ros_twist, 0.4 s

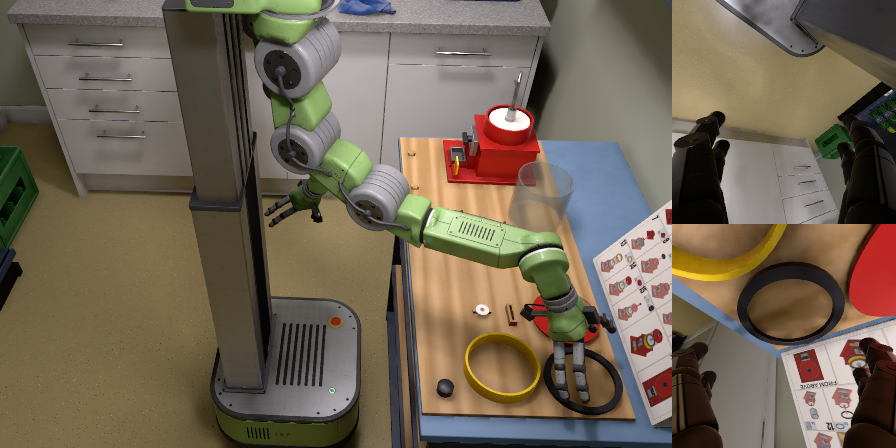R 636 -453 935, 50 -28 -82, 49 87 0, 126, tips 18 -88 137, 18 88 138, -18 88 138, -18 -88 138. L -1 256 612, -44 24 -87, -80 -55 25, 126, tips 18 74 147, 18 -74 147, -18 -74 147, -18 74 147. Base. Camera 177 -1135 1939, -2 71 -70, 100 4 1

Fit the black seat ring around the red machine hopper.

right_twist: {linear: {x: 0.003, y: -0.001, z: -0.012}, angular: {x: 0.00, y: 0.00, z: 0.00}}
right_gripper: {position: 0.126}
right_thumb: {thumb_x: 0.000, thumb_y: 0.000, thumb_z: 0.000}
right_index: {index_x: 0.000, index_y: 0.000, index_z: 0.000}
right_middle: {middle_x: 0.000, middle_y: 0.000, middle_z: 0.000}
right_ring: {ring_x: 0.000, ring_y: 0.000, ring_z: 0.000}
left_twist: {linear: {x: -0.001, y: 0.001, z: 0.000}, angular: {x: 0.00, y: 0.00, z: 0.00}}
left_gripper: {position: 0.126}
left_thumb: {thumb_x: 0.000, thumb_y: 0.000, thumb_z: 0.000}
left_index: {index_x: 0.000, index_y: 0.000, index_z: 0.000}
left_middle: {middle_x: 0.000, middle_y: 0.000, middle_z: 0.000}
left_ring: {ring_x: 0.000, ring_y: 0.000, ring_z: 0.000}
cmd_vel: {linear: {x: 0.000, y: 0.000}, angular: {z: 0.000}}
